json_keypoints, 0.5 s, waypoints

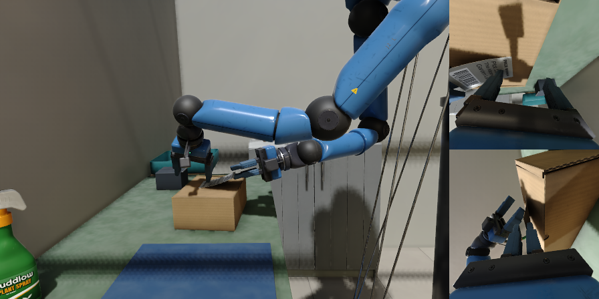R 517 -6 122, 96 20 -18, -20 4 -98, 14. L 641 -11 121, 10 -55 -83, 97 -14 21, 84. Base. Camera 478 854 329, 8 -98 -16, -100 -7 -6
{"right": {"points": [401.1, -30.8, 143.6, 519.9, -7.0, 138.4, 513.2, -5.7, 104.8]}, "left": {"points": [628.8, 54.8, 221.0, 691.2, -18.2, 132.2, 590.6, -4.0, 110.6]}, "base": [0.0, 0.0, 0.000]}

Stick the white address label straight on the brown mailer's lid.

{"right": {"points": [376.3, -74.2, 195.9, 496.3, -58.8, 202.6, 492.9, -55.2, 168.7]}, "left": {"points": [618.8, 56.4, 209.1, 681.0, -16.9, 120.5, 580.5, -2.6, 98.9]}, "base": [-0.2, 0.0, 0.000]}
